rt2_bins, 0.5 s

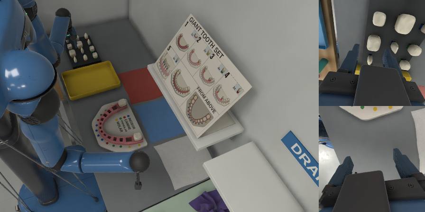R 340 -264 139, 2 36 -93, 100 -5 0, 94. L 243 598 96, 0 0 -100, 100 6 0, 56. Base. Camera 163 -695 1252, 30 50 -81, 92 -38 10

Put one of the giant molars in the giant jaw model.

0 128 128 128 128 128 128 0 132 129 104 129 127 128 103 128 128 128
